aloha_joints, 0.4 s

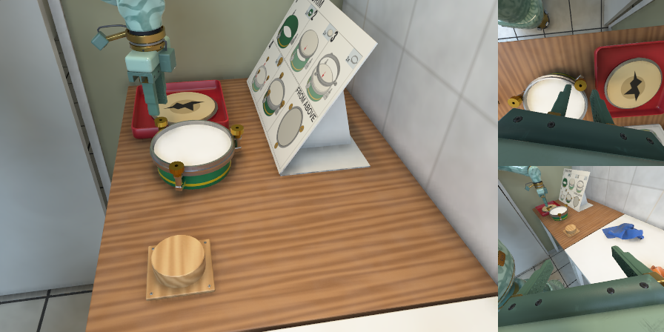R joints -3 49 7 136 -110 74 -63, 360 -187 276, 35 81 -47, 94 -34 11, 110. L joints 41 82 -57 87 -120 82 153, 373 558 111, 1 1 -100, 14 99 1, 36. Torso joints 388. Base. Camera 570 -143 504, -1 79 -62, 100 2 0
[0.713, 1.434, -0.994, 1.527, -2.090, 1.423, 2.670, 0.33, -0.053, 0.850, 0.117, 2.370, -1.918, 1.298, -1.094, 1.00, 0.388, 0.000, 0.000, 0.000]

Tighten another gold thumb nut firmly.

[0.676, 1.379, -1.007, 1.470, -2.095, 1.356, 2.696, 0.33, -0.054, 0.849, 0.117, 2.370, -1.918, 1.298, -1.094, 1.00, 0.388, 0.000, 0.000, 0.000]
